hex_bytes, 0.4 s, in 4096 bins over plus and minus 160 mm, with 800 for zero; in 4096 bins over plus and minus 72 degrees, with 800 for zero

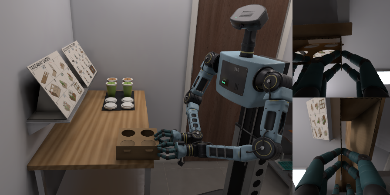R 70 656 1059, -100 0 -4, 0 100 0, 0, tips 18 -5 130, 19 6 130, -19 6 130, -19 -5 130. L 81 660 950, -100 0 -3, 3 -5 -100, 1, tips 19 8 130, 19 -9 132, -19 -8 131, -19 10 131. Base. Camera 717, 1 37 93, 100 -2 0

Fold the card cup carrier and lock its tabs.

962801A87800800800FFF8008008008008008008008008008008008007FD7FC667800800800B9E8008AD80280076180180075680480089B804800800800
